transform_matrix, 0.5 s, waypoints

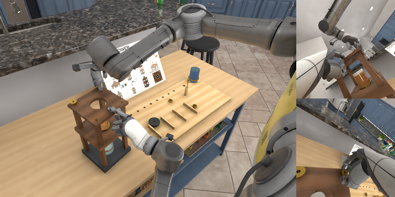R 716 11 321, -1 0 -100, 82 -58 0, 19, tips 16 34 133, 27 70 135, 6 68 134, -11 45 62. L 569 92 250, 87 6 -49, -49 -4 -87, 0, tips 27 -85 102, 32 -119 131, 5 -44 70, -11 -40 63. Base. Camera 186 463 836, 42 -64 -65, -83 -56 2
right matrix: 0.576 0.817 -0.005 0.716 0.817 -0.576 -0.002 0.011 -0.005 -0.003 -1.000 0.321; gripper: 0.019; thumb: 0.016 0.034 0.133; index: 0.027 0.070 0.135; middle: 0.006 0.068 0.134; ring: -0.011 0.045 0.062
left matrix: 0.068 -0.486 0.871 0.569 -0.998 -0.041 0.055 0.092 0.009 -0.873 -0.487 0.250; gripper: 0.000; thumb: 0.027 -0.085 0.102; index: 0.032 -0.119 0.131; middle: 0.005 -0.044 0.070; ring: -0.011 -0.040 0.063
base: 0.000 0.000 0.000

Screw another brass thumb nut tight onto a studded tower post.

right matrix: -0.486 0.874 -0.005 0.718 0.874 0.486 0.001 0.009 0.004 -0.004 -1.000 0.323; gripper: 0.026; thumb: 0.015 0.031 0.135; index: 0.026 0.072 0.136; middle: 0.007 0.072 0.136; ring: -0.011 0.043 0.071
left matrix: 0.075 -0.504 0.861 0.570 -0.997 -0.038 0.064 0.091 0.001 -0.863 -0.505 0.245; thumb: 0.028 -0.085 0.102; index: 0.030 -0.099 0.136; middle: 0.006 -0.043 0.069; ring: -0.011 -0.040 0.064
base: 0.000 0.000 0.001
